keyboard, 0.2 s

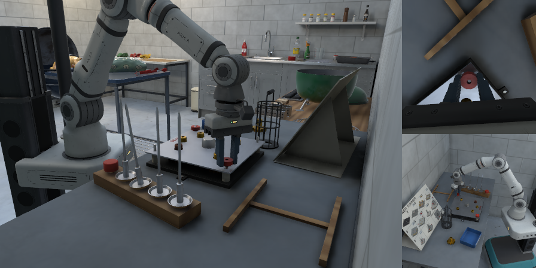R 70 299 695, 0 100 0, -90 0 -43, 29. Base. Camera 356, 0 31 95, 100 -1 0

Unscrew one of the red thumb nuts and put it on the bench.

> q1 x29
